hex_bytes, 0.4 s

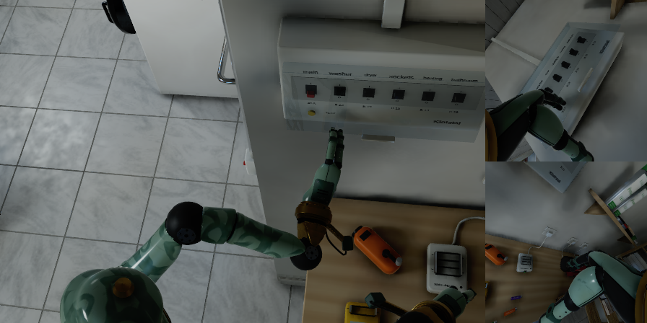R 210 1050 265, 0 100 0, 80 0 60, 81, tips 13 -10 103, 18 89 104, 3 90 105. L 50 1027 564, 7 45 89, -30 86 -41, 81, tips 13 10 103, 18 -89 104, 3 -89 106. Camera 2298, -10 87 48, 99 11 0

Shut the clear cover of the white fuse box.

8008008008008008000008008008008008008008008008008047F6832800800800000800800800800800800800800800
